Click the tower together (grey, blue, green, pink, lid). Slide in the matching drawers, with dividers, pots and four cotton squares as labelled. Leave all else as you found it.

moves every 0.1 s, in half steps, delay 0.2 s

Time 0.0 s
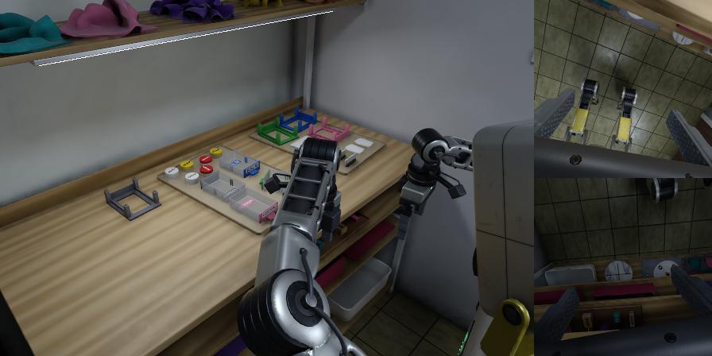C532 R589652441500600500439500421110e657619443 L522634394500600500561500580110e506592325

hold
R500496500 L500496500
R500484500e500484500 L500484500e500484500
R500466500e500466500 L500466500e500466500
R500452500e500454500 L500452500e500456500
R500446500e497452500 L500446500e503454500
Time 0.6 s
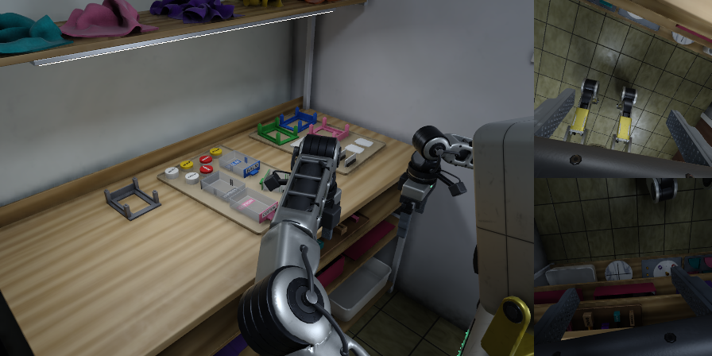C532 R589648441500600500439500421110e657616443 L522630394500600500561500580110e506588325

R500452500e500454500 L500452500e503456500
R500458500e500458500 L500458500e500458500
R500460500e500460500 L500462500e500458500
R500460500e500460500 L500460500e500458500
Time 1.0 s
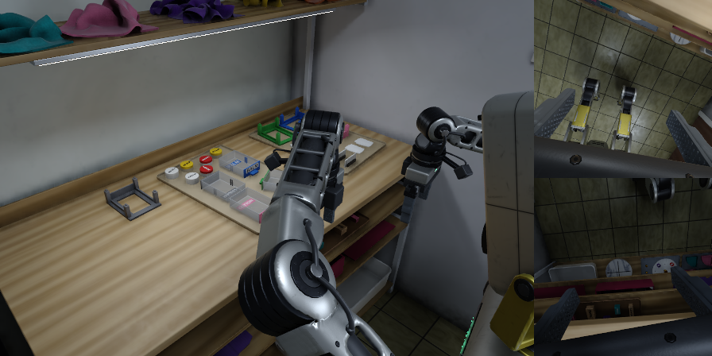C532 R589637441500600500439500420110e657606443 L522619394500600500561500580110e506579326

R500462500e500460500 L500460500e500460500
R500468500e501464502 L500466500e497462500
R500482500e503474500 L500482500e494472499
hold
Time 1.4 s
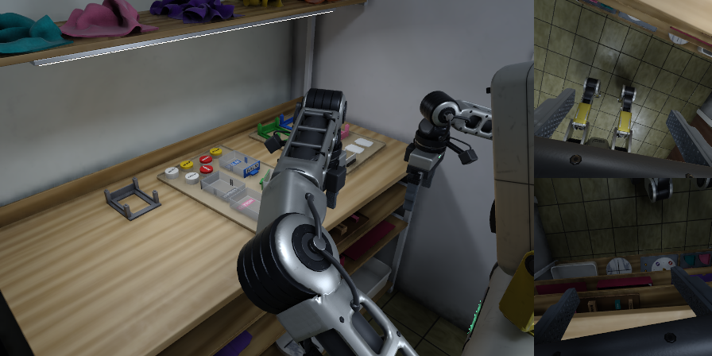C532 R589629441500600500439500421110e657597443 L522611394500600500561500580110e506570325

hold
hold
hold
R500498500
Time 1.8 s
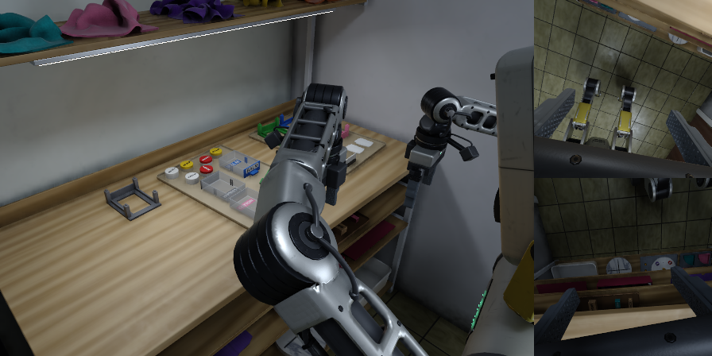C532 R589629441500600500439500421110e658596443 L522611394500600500561500580110e505569325

hold
L496504505503502500500
L491510509506506501500
L486516515507510503500
L481522521511514505500
L475528527515518507500
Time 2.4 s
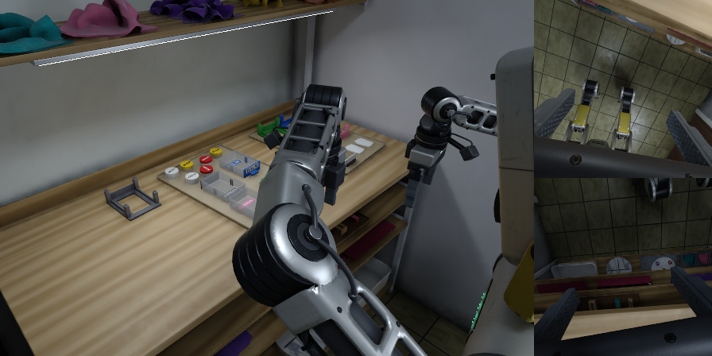C532 R589629441500600500439500421110e658596443 L521612396499600503563498578110e504570325

L469532532517522507500
L465538537520526511500
L461542542524532513500e469540495
L461544545526536516500e468548496
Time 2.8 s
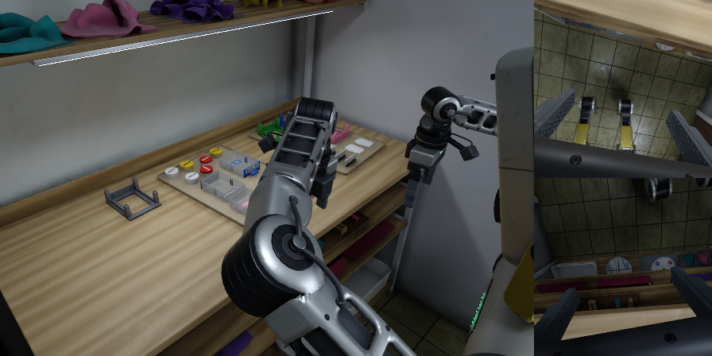C532 R589629441500600500439500421110e658596443 L515618402496599514574494567110e500575325

L460544548528540519500e467552491
L461544549531546522500
L463544551531550527500
L467542550533552533500e470558482
